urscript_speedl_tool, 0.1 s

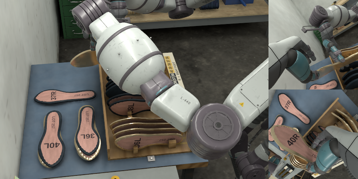R -53 806 1118, 21 28 -94, -15 96 25, 53, tips 21 21 153, 30 95 154, 6 94 154. L -136 717 1076, -9 97 22, 23 23 -95, 36, tips 21 -29 153, 30 -86 154, 6 -86 154. Base. Camera 993, 0 66 75, 100 -1 0

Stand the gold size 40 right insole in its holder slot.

speedl(in_tool([0.002, 0.002, -0.005, 0.00, 0.00, 0.00]), a=5) # right
rq_move(173) # right
set_thumb([0.000, 0.000, 0.000]) # right
set_index([0.000, 0.000, 0.000]) # right
set_middle([0.000, 0.000, 0.000]) # right
speedl(in_tool([0.002, -0.005, 0.001, 0.00, 0.00, 0.00]), a=5) # left
rq_move(177) # left
set_thumb([0.000, 0.000, 0.000]) # left
set_index([0.000, 0.000, 0.000]) # left
set_middle([0.000, 0.000, 0.000]) # left
set_base([0.000, 0.000, 0.00])
